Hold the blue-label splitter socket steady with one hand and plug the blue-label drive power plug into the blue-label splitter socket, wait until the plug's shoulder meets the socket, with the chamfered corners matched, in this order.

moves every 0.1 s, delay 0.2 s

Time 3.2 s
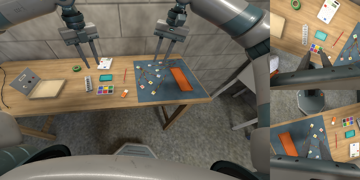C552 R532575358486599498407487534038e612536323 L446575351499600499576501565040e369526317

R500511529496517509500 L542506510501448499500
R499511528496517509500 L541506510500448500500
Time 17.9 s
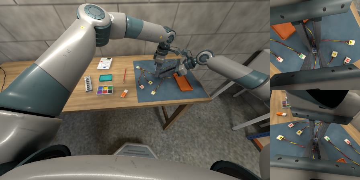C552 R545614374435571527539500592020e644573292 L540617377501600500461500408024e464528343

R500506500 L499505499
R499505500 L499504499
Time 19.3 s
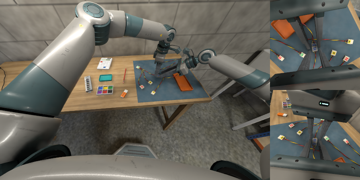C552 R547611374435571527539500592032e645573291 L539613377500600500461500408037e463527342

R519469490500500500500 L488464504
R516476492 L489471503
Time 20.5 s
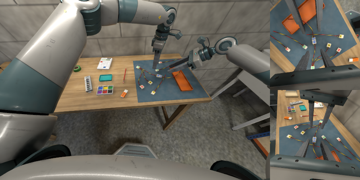C552 R556597370435571527539500592050e650566285 L534597379500600500461500408050e459518341

hold
hold
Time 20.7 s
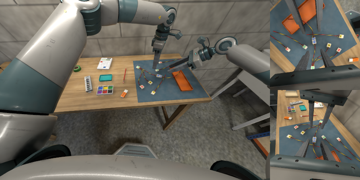C552 R556597370435571527539500592050e650566285 L534597379500600500461500408050e459518341

hold
hold
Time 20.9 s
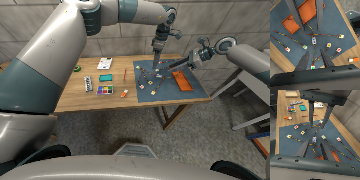C552 R556597370435571527539500592050e650566285 L534597379500600500461500408050e459518341

hold
hold
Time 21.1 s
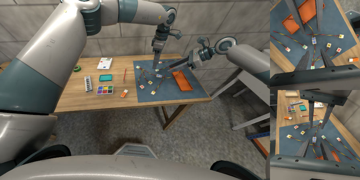C552 R556597370435571527539500592050e650566285 L534597379500600500461500408050e459518341

hold
hold
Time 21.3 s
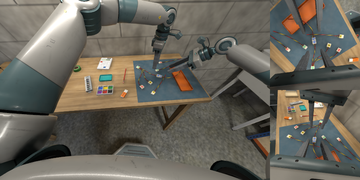C552 R556597370435571527539500592050e650566285 L534597379500600500461500408050e459518341

hold
hold
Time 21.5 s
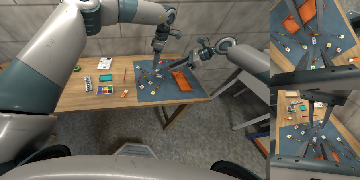C552 R556597370435571527539500592050e650566285 L534597379500600500461500408050e459518341

done
